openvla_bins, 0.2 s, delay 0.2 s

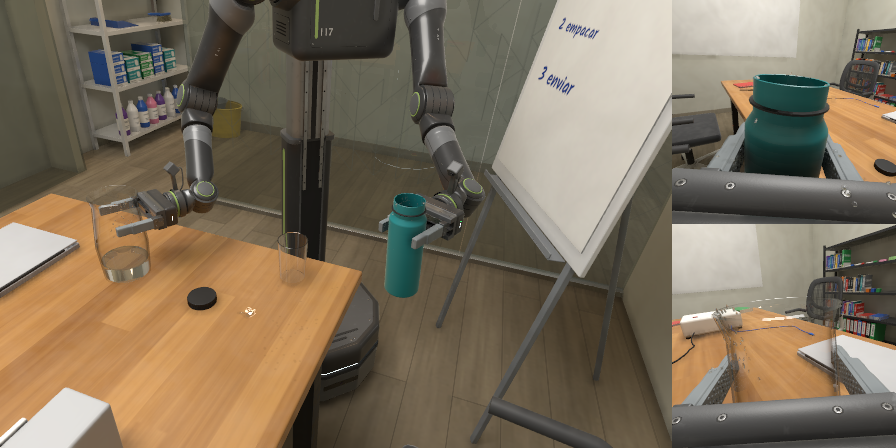R -483 -8 961, -75 29 -60, -66 -43 62, 99. L 118 17 806, -73 35 -59, -69 -37 62, 67. Camera 665, 6 -86 -51

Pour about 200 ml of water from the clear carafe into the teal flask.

128 130 129 128 128 128 206 137 137 135 128 114 123 131
